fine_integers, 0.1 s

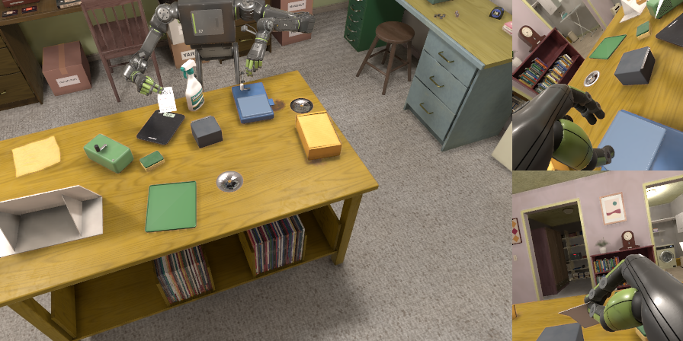R 575 -211 980, 39 84 -38, 80 -11 58, 0, tips 14 40 123, 24 47 125, 6 54 124, -10 42 56, -22 42 51. L 457 218 967, 19 -9 -98, -88 42 -21, 39, tips 15 -20 125, 23 -74 126, 6 -74 125, -10 -40 66, -21 -39 59. Base. Camera 2071 187 2125, -65 1 -76, 5 100 -3
57548,-21080,97966,-14843,-19140,-15782,0,1411,4014,12340,2357,4691,12458,617,5424,12440,-1007,4237,5597,-2185,4172,5086,45746,21781,96699,-16105,25452,-2695,3879,1495,-1997,12459,2328,-7384,12570,611,-7367,12520,-992,-3999,6590,-2131,-3921,5940,0,0,0

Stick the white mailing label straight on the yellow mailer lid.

56500,-24544,98955,-15934,-17388,-15832,0,1598,4960,11997,2211,4344,12345,588,5043,12261,-1018,4259,5572,-2147,4173,5081,45747,21766,96704,-16102,25446,-2689,3944,1543,-1960,12476,2327,-7444,12593,608,-7386,12526,-955,-3986,6545,-2110,-3921,5945,9,-3,0
